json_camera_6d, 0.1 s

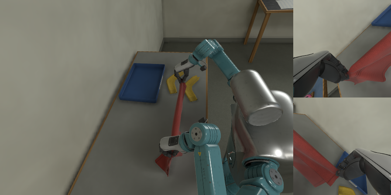R 195 -96 965, 12 69 72, -97 -9 24, 0, tips 16 38 125, 22 50 126, 3 46 123. L 96 223 677, 12 69 72, 97 8 -24, 0, tips 16 -35 126, 22 -50 126, 7 -51 126. Base. Camera 962, -12 -69 -72
{"right": {"position": [0.195, -0.096, 0.965], "rotation": [-0.233, 0.720, -0.654, -0.966, -0.091, 0.243], "gripper": 0.000, "thumb": [0.016, 0.038, 0.125], "index": [0.022, 0.050, 0.126], "middle": [0.003, 0.046, 0.123]}, "left": {"position": [0.096, 0.223, 0.677], "rotation": [0.224, -0.723, 0.654, 0.967, 0.084, -0.239], "gripper": 0.000, "thumb": [0.016, -0.035, 0.126], "index": [0.022, -0.050, 0.126], "middle": [0.007, -0.051, 0.126]}, "base": [0.000, 0.000, 0.000]}

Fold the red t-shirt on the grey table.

{"right": {"position": [0.199, -0.114, 0.945], "rotation": [-0.233, 0.720, -0.654, -0.966, -0.092, 0.243], "gripper": 0.000, "thumb": [0.020, 0.073, 0.106], "index": [0.018, 0.026, 0.113], "middle": [0.005, 0.040, 0.119]}, "left": {"position": [0.100, 0.205, 0.657], "rotation": [0.224, -0.723, 0.653, 0.967, 0.084, -0.239], "gripper": 0.000, "thumb": [0.020, -0.075, 0.106], "index": [0.018, -0.025, 0.112], "middle": [0.005, -0.039, 0.119]}, "base": [0.000, 0.000, 0.000]}
